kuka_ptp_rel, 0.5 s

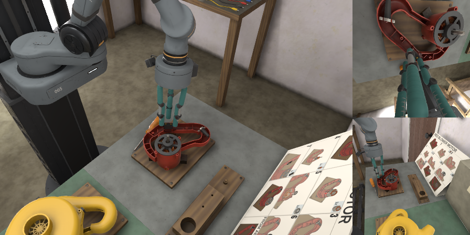R joints -37 16 18 128 -28 43 -17, 461 145 71, 4 -17 -98, 65 -74 16, 32. Torso joints 746. Camera 825 -267 670, -43 53 -73, 77 64 2

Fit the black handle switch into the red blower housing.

PTP_REL {A1 8.17, A2 -1.41, A3 -1.76, A4 1.73, A5 17.45, A6 -2.63, A7 -19.65}
GRIP(26.2)
